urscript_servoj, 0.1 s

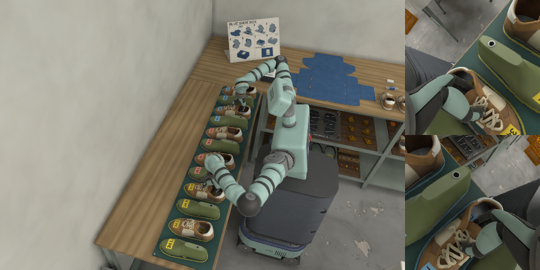R joints 90 101 -75 134 -108 94 26, 413 -318 51, 59 0 -81, -81 0 -59, 29, tips 13 19 105, 18 60 105, 4 61 105. L joints 84 101 -70 134 -109 94 24, 412 323 46, 59 0 -81, 81 -1 59, 30, tips 13 -18 105, 18 -61 105, 4 -61 105. Torso joints 144. Base. Camera 191 1190 1348, 19 -67 -72, -96 -29 1
servoj([1.5754, 1.7597, -1.3147, 2.3384, -1.8912, 1.6337, 0.4452]) # right
rq_move(162) # right
set_thumb([0.013, 0.019, 0.105]) # right
set_index([0.018, 0.060, 0.105]) # right
set_middle([0.004, 0.061, 0.105]) # right
servoj([1.4637, 1.7638, -1.2146, 2.3354, -1.9091, 1.6418, 0.4202]) # left
rq_move(161) # left
set_thumb([0.013, -0.018, 0.105]) # left
set_index([0.018, -0.061, 0.105]) # left
set_middle([0.004, -0.061, 0.105]) # left
set_torso([0.144])
set_base([0.000, 0.000, 0.0000])

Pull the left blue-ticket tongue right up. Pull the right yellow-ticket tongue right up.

servoj([1.5978, 1.6755, -1.3290, 2.2203, -1.8447, 1.7907, 0.3283]) # right
rq_move(161) # right
set_thumb([0.013, 0.018, 0.105]) # right
servoj([1.4943, 1.6750, -1.2318, 2.2142, -1.8717, 1.8106, 0.2991]) # left
rq_move(159) # left
set_middle([0.004, -0.060, 0.105]) # left
set_base([0.000, 0.000, -0.0003])
